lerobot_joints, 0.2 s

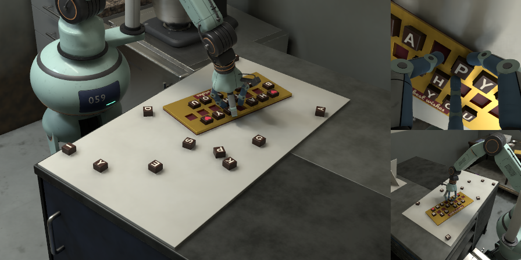R joints -22 36 99 22 39 92, 473 262 960, -3 27 -96, 4 -96 -27, 39, tips 0 -28 147, 23 13 146, -24 13 146. Torso joints 322. Base. Camera 1744 -714 1962, -69 46 -56, 54 84 3
{"j1.pos": -21.9, "j2.pos": 35.7, "j3.pos": 99.3, "j4.pos": 22.0, "j5.pos": 39.2, "j6.pos": 92.5, "grip.pos": 27, "thumb_x.pos": 0.0, "thumb_y.pos": -28.4, "thumb_z.pos": 147.0, "index_x.pos": 23.0, "index_y.pos": 13.2, "index_z.pos": 145.5, "middle_x.pos": -23.6, "middle_y.pos": 13.1, "middle_z.pos": 146.1, "t1.pos": 321.9, "forward.pos": 0.0, "left.pos": 0.0, "turn_left.pos": 0.0}

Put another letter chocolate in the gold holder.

{"j1.pos": -21.9, "j2.pos": 35.4, "j3.pos": 99.3, "j4.pos": 21.9, "j5.pos": 39.5, "j6.pos": 92.6, "grip.pos": 32, "thumb_x.pos": 0.0, "thumb_y.pos": -28.6, "thumb_z.pos": 147.1, "index_x.pos": 27.2, "index_y.pos": 17.4, "index_z.pos": 147.6, "middle_x.pos": -26.6, "middle_y.pos": 16.0, "middle_z.pos": 147.1, "t1.pos": 321.8, "forward.pos": 0.0, "left.pos": -0.1, "turn_left.pos": 0.0}
